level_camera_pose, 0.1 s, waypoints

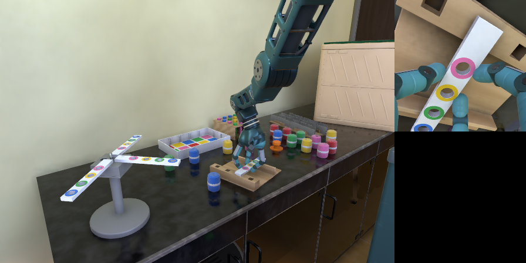R 169 431 859, -13 98 12, -71 -17 68, 34, tips 0 -27 152, 21 12 151, -21 12 151. Base. Camera 475, -1 32 95, 100 4 0
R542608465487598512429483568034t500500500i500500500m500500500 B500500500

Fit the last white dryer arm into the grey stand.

R542607465487598512429483568017t500510497i492495497m507496498
